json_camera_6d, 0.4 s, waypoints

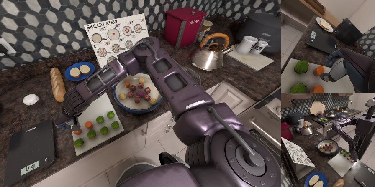R -292 144 480, 0 62 78, -100 6 -5, 33, tips 12 16 105, 20 62 106, 5 62 105, -8 34 55, -18 33 50. Base. Camera 540, 0 -62 -79
{"arm": {"position": [-0.292, 0.144, 0.480], "rotation": [0.081, 0.781, -0.620, -0.997, 0.064, -0.049], "gripper": 0.033, "thumb": [0.012, 0.016, 0.105], "index": [0.020, 0.062, 0.106], "middle": [0.005, 0.062, 0.105], "ring": [-0.008, 0.034, 0.055], "little": [-0.018, 0.033, 0.050]}, "base": [0.000, 0.000, 0.000]}

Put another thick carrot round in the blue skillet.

{"arm": {"position": [-0.292, 0.168, 0.511], "rotation": [0.081, 0.781, -0.620, -0.997, 0.064, -0.049], "gripper": 0.040, "thumb": [0.012, 0.013, 0.105], "index": [0.020, 0.066, 0.106], "middle": [0.005, 0.066, 0.105], "ring": [-0.008, 0.034, 0.056], "little": [-0.018, 0.033, 0.049]}, "base": [0.000, 0.000, 0.000]}
